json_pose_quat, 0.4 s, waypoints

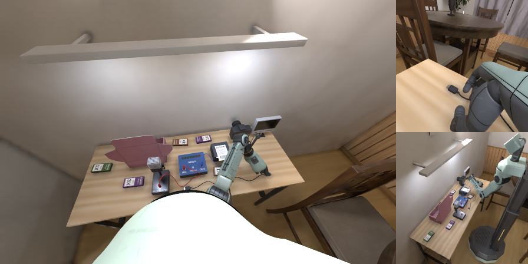R 398 -477 55, 11 -44 -89, -98 -21 -2, 20, tips 22 29 128, 22 84 131, 8 52 90, -13 49 80. Base. Camera 105 -15 852, 63 -12 -77, -19 -98 0
{"arm": {"position": [0.398, -0.477, 0.055], "rotation": [0.140, 0.754, -0.613, 0.188], "gripper": 0.020, "thumb": [0.022, 0.029, 0.128], "index": [0.022, 0.084, 0.131], "middle": [0.008, 0.052, 0.090], "ring": [-0.013, 0.049, 0.080]}, "base": [0.000, 0.000, 0.000]}

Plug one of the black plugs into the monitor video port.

{"arm": {"position": [0.355, -0.498, 0.040], "rotation": [0.193, 0.643, -0.721, 0.170], "middle": [0.007, 0.053, 0.089], "ring": [-0.014, 0.049, 0.080]}}
